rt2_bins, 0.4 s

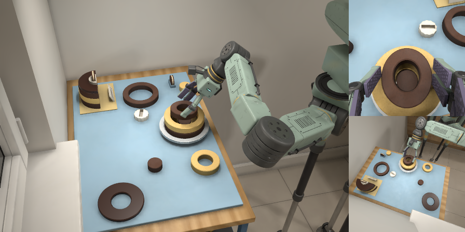R 618 -218 125, 59 -14 -80, -24 -97 0, 79. Base. Camera 877 737 943, -17 -73 -66, -97 23 0

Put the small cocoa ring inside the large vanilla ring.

0 127 127 124 128 128 128 90 128 128 128
